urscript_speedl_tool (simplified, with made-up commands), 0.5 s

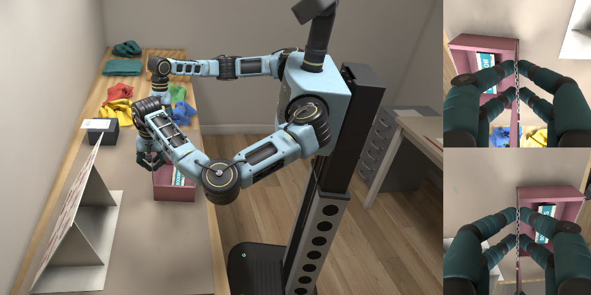R -182 675 1118, 3 98 -17, 100 -2 1, 0, tips 19 -6 130, 19 8 130, -19 7 131, -19 -7 131. L -171 675 863, 0 99 17, -99 2 -11, 0, tips 18 6 130, 19 -8 129, -19 -5 130, -19 8 129. Base. Camera 1669, 5 57 82, 100 -8 0

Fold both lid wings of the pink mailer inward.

right: speedl(in_tool([-0.002, 0.033, 0.001, 0.18, -0.01, 0.96]), a=5)
right: rq_move(255)
right: set_thumb([0.000, 0.000, 0.000])
right: set_index([0.000, 0.000, 0.000])
right: set_middle([0.000, 0.000, 0.000])
right: set_ring([0.000, 0.000, 0.000])
left: speedl(in_tool([-0.006, -0.033, 0.000, -0.17, -0.01, -0.92]), a=5)
left: rq_move(255)
left: set_thumb([0.000, 0.000, 0.000])
left: set_index([0.000, 0.000, 0.000])
left: set_middle([0.000, 0.000, 0.000])
left: set_ring([0.000, 0.000, 0.000])
set_base([0.000, 0.000, 0.000])
